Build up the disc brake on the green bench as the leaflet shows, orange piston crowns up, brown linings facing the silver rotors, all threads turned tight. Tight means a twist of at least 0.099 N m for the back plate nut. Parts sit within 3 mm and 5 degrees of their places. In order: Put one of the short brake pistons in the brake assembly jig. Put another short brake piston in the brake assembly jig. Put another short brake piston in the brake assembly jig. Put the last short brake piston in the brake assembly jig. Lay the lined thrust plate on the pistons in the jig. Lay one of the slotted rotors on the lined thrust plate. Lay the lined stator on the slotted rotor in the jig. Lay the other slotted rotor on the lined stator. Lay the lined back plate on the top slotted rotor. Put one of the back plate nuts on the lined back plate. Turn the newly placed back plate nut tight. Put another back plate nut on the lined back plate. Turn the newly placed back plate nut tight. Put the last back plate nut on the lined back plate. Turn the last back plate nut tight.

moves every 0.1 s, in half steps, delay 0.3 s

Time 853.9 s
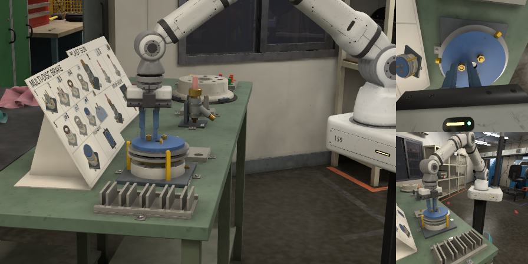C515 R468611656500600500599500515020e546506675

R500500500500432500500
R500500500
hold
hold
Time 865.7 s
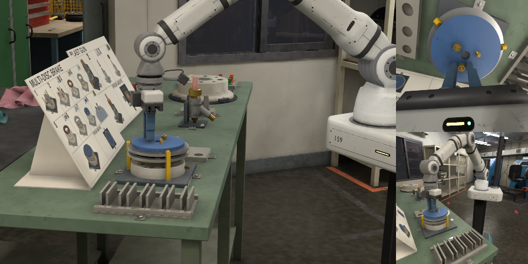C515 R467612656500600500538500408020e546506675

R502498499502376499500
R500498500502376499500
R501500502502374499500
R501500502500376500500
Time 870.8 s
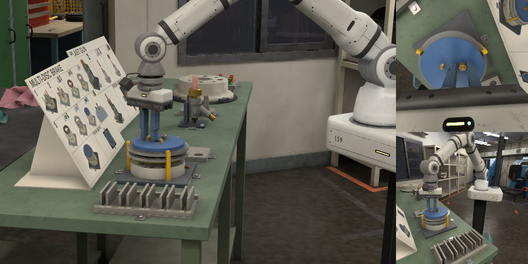C515 R468612657500600501411499545020e546506675

R500500500502376499500
R502500499502376499500
R500498500502374499500
R500500500502374499500
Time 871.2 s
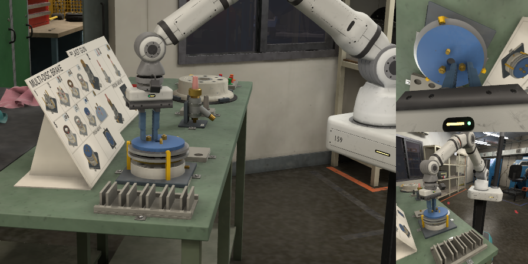C515 R468612657499600501409500459020e546506675

R500500500502376499500
R500500500502376499500
R500498500502374499500
R500500500502374499500
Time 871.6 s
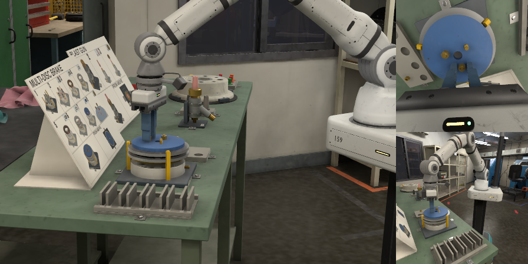C515 R468612657499600501473500404020e546506675

R502500499502374499500
R502500499502376499500
R502498499502376499500
R500498500502376499500
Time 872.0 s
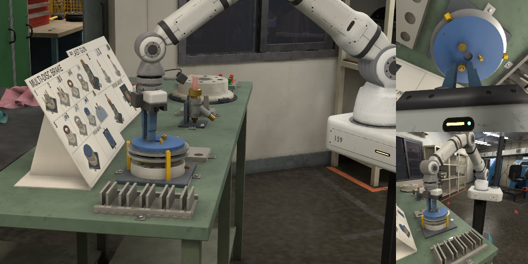C515 R468612656499600500557501418020e546506675

R500500500502374499500
R501500502502374499500
R501500502502376499500
R501498502502382499500
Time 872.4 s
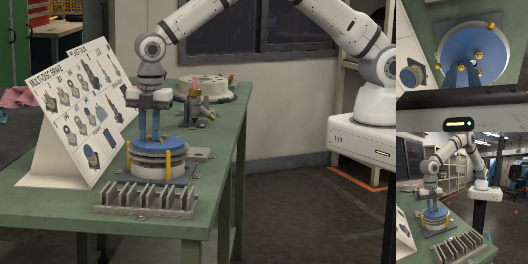C515 R468612656500600500600500492020e546506675

R500500500502394499480
R500500500500432500500
R502500499500472500500
hold
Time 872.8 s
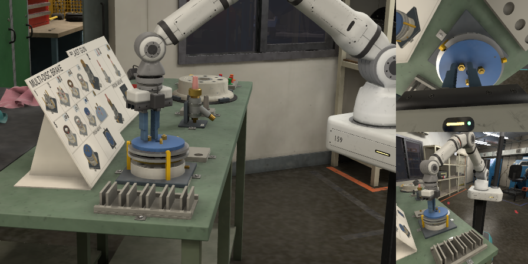C515 R468612657500600501572500570020e546506675

hold
hold
hold
hold
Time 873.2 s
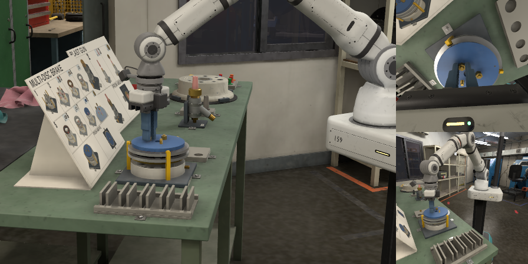C515 R468612656500600501556500583012e546506675

R500498500498546501500
R500500500498592501500
R500500500498616501500
R501500502498618501500
R501500502498620501500
R503500501498620501500
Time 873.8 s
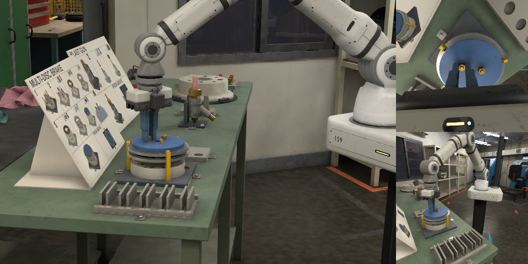C515 R468612656500600500584500554012e546506675

R503500501498618501500
R503500501498618501500
R503500501497618499500
R503500501497618499500
